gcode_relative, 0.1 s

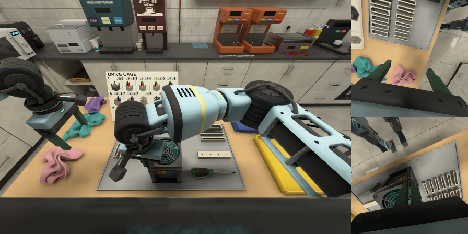R 287 91 186, 0 0 -100, 17 99 0, 8. L 366 347 244, 0 1 -100, -100 1 0, 93. Base. Head 0 46. Camera 115 0 588, 69 0 -72, 0 -100 0

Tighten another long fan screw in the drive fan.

T1 G91 G1 X0.0 Y0.0 Z0.0 A-0.1 B0.0 C-12.4 S0.0
